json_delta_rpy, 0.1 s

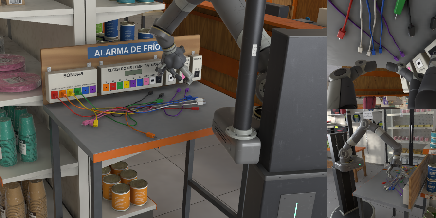R 650 155 92, 26 -43 -87, 89 45 4, 22, tips 0 -24 158, 30 124 157, 0 22 160, -30 125 157. Camera -1175 636 687, 91 -20 -36, -20 -98 4

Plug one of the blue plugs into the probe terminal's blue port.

{"arm": {"position": {"x": 1.3, "y": -3.1, "z": -5.6}, "rotation": {"roll": 0.0, "pitch": 0.0, "yaw": -0.8}, "grip": 0.13, "thumb": {"thumb_x": 0.0, "thumb_y": 1.4, "thumb_z": -0.5}, "index": {"index_x": 0.0, "index_y": -1.0, "index_z": 0.5}, "middle": {"middle_x": 0.0, "middle_y": -2.4, "middle_z": -0.9}, "ring": {"ring_x": 0.0, "ring_y": -1.3, "ring_z": 0.8}}}
